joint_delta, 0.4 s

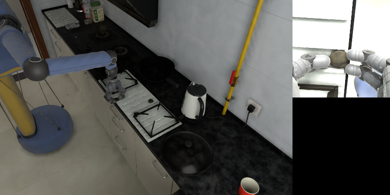R joints 118 84 -131 100 -76 0 -79, 578 -724 6, 1 0 -100, -100 -8 -1, 28, tips 0 -32 158, 15 19 160, -15 19 160. Torso joints 662. Base. Camera 208 -1867 1114, 35 65 -68, 88 -48 -1

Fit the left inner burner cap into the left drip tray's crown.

R498498498498500502500482t500518493i500489494m500489494 B500500500
